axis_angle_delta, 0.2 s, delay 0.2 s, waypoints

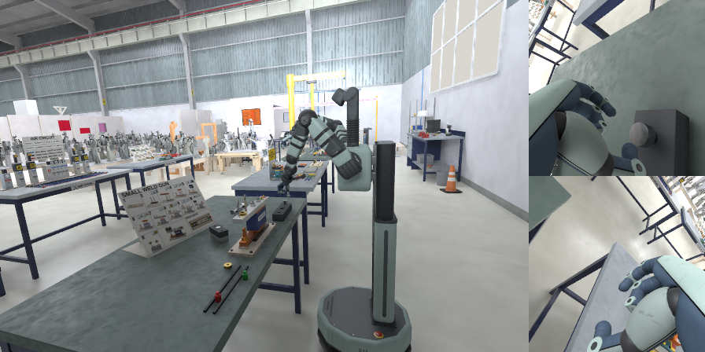R 510 -410 314, 0 0 -100, 98 -20 0, 26, tips 13 13 91, 13 66 91, 5 37 62, -8 34 55. L 430 41 89, 0 0 -100, -70 71 0, 23, tips 13 -15 91, 13 -64 92, 6 -37 62, -8 -34 55. Base. Camera 54 1549 518, 31 -93 -19, -95 -30 -6

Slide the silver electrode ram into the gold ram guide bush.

right position: 0.0 0.0 0.0; rotation: -1.00 0.00 -0.04 0.1; gripper: 2.6; thumb: 0.0 0.0 0.0; index: -0.1 0.0 0.1; middle: 0.0 0.0 0.0; ring: 0.0 0.0 0.0
left position: 0.0 0.1 -0.5; rotation: -0.46 -0.41 0.79 0.4; gripper: 2.5; thumb: 0.0 0.0 0.0; index: 0.0 0.0 0.0; middle: 0.0 0.0 -0.1; ring: 0.0 0.0 0.0
base: 0.0 0.0 0.0
